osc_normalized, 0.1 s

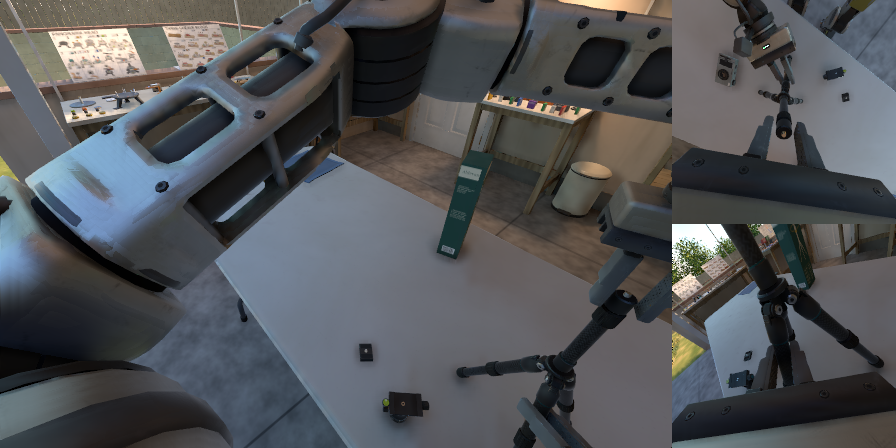R 420 -68 152, 64 69 -34, 65 -72 -25, 18. L 456 -67 366, 0 0 -100, -12 99 0, 30. Base. Camera 108 53 623, 62 49 -61, 62 -79 0

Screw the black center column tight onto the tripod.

[0.000, 0.000, 0.000, 0.000, 0.000, 0.000, 0.73, 0.000, 0.000, 0.000, 0.000, 0.000, 0.129, 0.45, 0.000, 0.000, 0.000]
